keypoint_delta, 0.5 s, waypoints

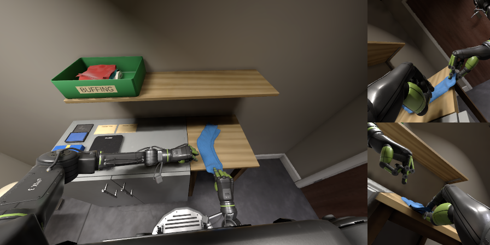R 159 627 233, -9 45 89, 2 -89 45, 0, tips 15 38 126, 16 53 126, 6 45 63, -10 42 57, -22 42 51. L 62 584 274, 68 73 12, -72 69 -11, 0, tips 21 -44 80, 18 -46 124, 6 -43 74, -10 -40 66, -22 -38 60. Base. Camera 1442, 0 74 67, 100 0 0

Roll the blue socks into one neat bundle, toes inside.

R500471513501536472501540479t501517494i502485495m500500500r500501499l501500500 L500500500t500499501i500499501m500500500r500500500l500500500 B500500500
